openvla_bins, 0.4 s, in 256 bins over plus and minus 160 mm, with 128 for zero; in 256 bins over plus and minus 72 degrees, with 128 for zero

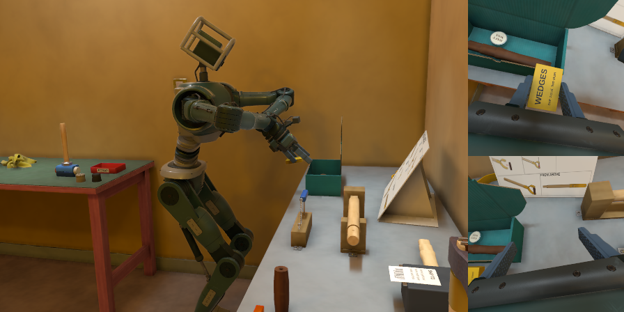R 286 5 1679, 75 66 5, -9 18 -98, 110. L 260 11 1867, 67 74 -2, -25 20 -95, 46. Base. Camera 533, -3 -98 -19

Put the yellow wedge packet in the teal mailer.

128 128 128 128 128 128 255 155 126 134 128 128 128 101 128 128 128
